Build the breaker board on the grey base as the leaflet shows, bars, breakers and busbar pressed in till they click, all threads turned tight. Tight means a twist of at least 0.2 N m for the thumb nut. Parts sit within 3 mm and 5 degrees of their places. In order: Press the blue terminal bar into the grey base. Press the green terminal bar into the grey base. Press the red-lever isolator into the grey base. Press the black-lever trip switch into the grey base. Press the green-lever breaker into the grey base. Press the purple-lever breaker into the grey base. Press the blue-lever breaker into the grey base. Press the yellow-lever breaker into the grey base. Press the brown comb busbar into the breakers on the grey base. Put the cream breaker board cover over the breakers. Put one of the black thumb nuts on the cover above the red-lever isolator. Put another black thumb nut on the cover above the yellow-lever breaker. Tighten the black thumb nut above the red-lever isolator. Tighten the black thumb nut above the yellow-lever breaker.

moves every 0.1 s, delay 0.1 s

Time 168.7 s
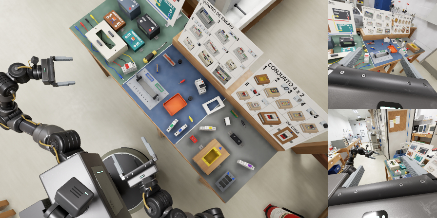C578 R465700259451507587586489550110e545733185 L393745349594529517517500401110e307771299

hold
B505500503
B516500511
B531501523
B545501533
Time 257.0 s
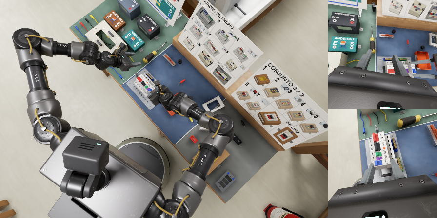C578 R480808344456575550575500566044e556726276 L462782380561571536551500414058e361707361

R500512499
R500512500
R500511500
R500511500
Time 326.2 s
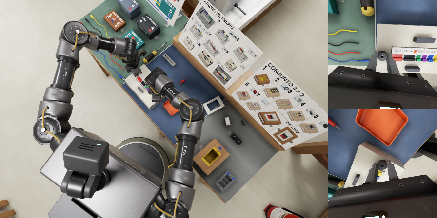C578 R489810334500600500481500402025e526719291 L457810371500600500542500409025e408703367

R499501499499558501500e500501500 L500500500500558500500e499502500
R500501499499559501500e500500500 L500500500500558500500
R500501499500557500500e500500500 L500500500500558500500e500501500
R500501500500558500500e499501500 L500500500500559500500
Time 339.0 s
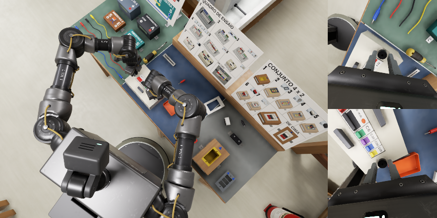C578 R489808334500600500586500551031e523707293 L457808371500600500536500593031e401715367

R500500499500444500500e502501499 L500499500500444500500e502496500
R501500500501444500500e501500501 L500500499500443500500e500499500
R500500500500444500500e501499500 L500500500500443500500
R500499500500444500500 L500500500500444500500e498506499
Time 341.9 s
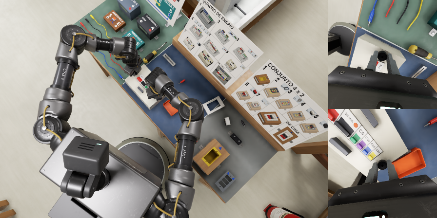C578 R489810334500600500598500518025e525719291 L457810371500600500566500575025e404710368

R500501499500558500500e501502499 L500500499500558500500
R500501499500558500500e500498500 L500500499500558500500
R500501499500558500500e500498500 L500500499500558500500
R500501499500558500500e500500500 L500500499500558500500e504495500
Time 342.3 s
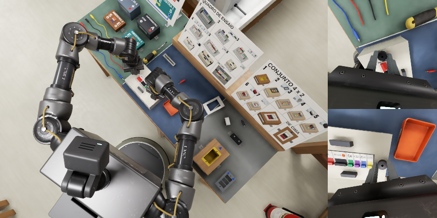C578 R489810334500600500576500434025e526719291 L457810371500600500600500495025e408704367

R500501499500558500500e501501499 L500500499500558500500
R500501499500558500500e500501500 L500500499500558500500e501500501
R500501499500559500500e501502499 L500500499500559500500e499501500
R500501499500558500500e501503499 L499500499500558500500e498503500
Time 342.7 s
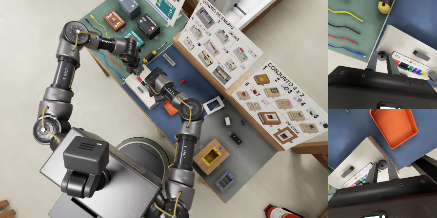C578 R489810334500600500516500401025e526719291 L457810371500600500573500432025e408703367

R500501499500558500500e501501499 L499500499500557500500e500502501
R500501499500558500500e500499500 L499500499500557500500
R500501499500558500500e500501500 L499500500500558500500e501501500
R500501499500558500500e500500500 L499500500500558500500
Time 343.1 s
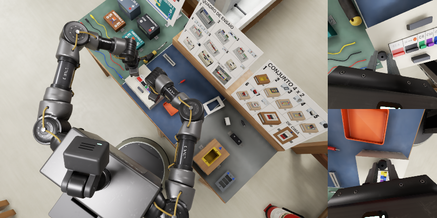C578 R489810334500600500440500420025e526720291 L457810371500600500503500400025e408703367

R500501499500558500500e501502499 L499500500500558500500e498503500
R500500499500558500500e500502500 L499500500500558500500
R500500499500558500500e501505499 L499500500500558500500
R500500499500553500500 L499500500500553500500
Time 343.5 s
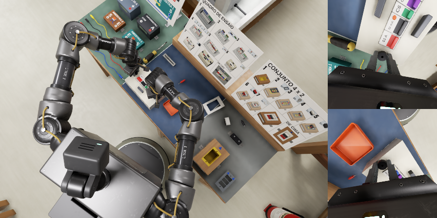C578 R489810334500600500401500486025e526720291 L457810371501600500431500428025e408703367

R500500499500543500500 L500500500500543500500
R500500499500529500500 L500499500500528500500
L500499501500514500500
R500500499500504500500
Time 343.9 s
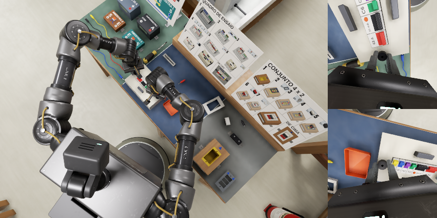C578 R489810334500600500410500544025e526723291 L457810371500600499402500479025e410700367

hold
hold
R500500499500500500510 L500499501501500500510
R500500499500500500506 L500499501501500500506
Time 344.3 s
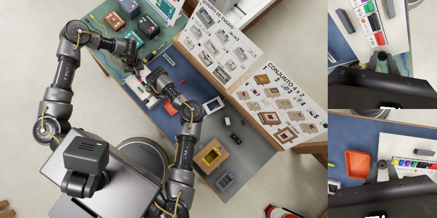C578 R489810334500600500412500548025e526723291 L457810371500600499401500483025e410699367

hold
L500500499
hold
hold
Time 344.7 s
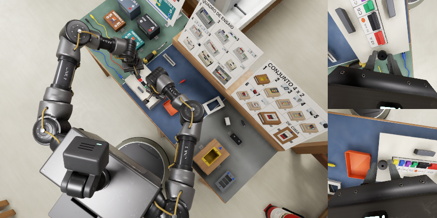C578 R489810334500600500412500548031e526723290 L457810371500600500401500483031e410699367

R500499500500498500500 L500499500500499500500
R500496500500492500500 L500496500500492500500
R500493500500483500500 L500493500500482500500
R500494500500469500500 L500494500500467500500
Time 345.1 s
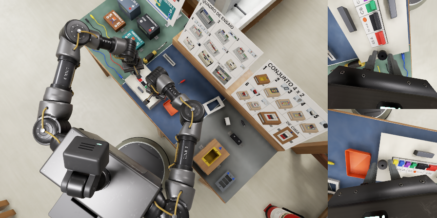C578 R489809334500600500409500542031e526723291 L457809371501600500403501476031e410699367

R500497500500457500500e499487503 L500497500500454500500
R500499500500451500500 L500500500500446500500
R500499500500450500500 L500500500499444500500
R500500500500449500500e497484503 L500500499499443500500
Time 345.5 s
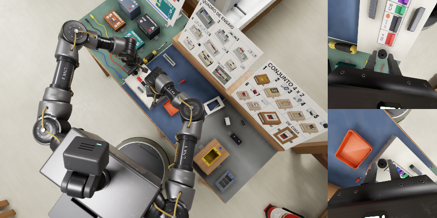C578 R489808334500600500401500486031e526718291 L457808371500600500435500424031e408701367

R500500500500449500500 L500500499500444500500
R500500500500449500500 L500500500500444501500
R500500500500449500500 L500500500500444501500
R500499500500449500500 L500500500500444500500
